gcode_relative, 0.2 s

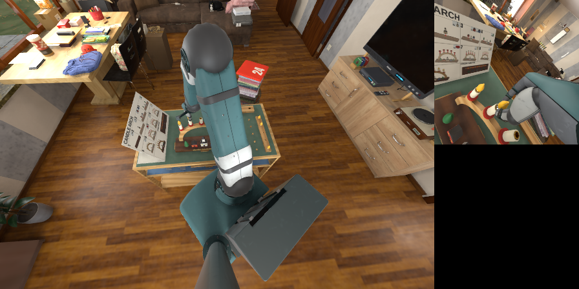R 535 -99 1043, 0 0 -100, 97 -23 0, 10, tips 16 30 124, 15 63 126, 6 45 70. Base. Camera -9 131 1709, 38 -31 -87, -63 -77 0

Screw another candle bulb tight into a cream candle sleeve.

G91 G1 X0.0 Y0.1 Z-0.3 A0.0 B0.0 C0.0 S8.0
M100 (thumb) -9.0 2.8 -0.3
M100 (index) 8.9 -3.0 0.0
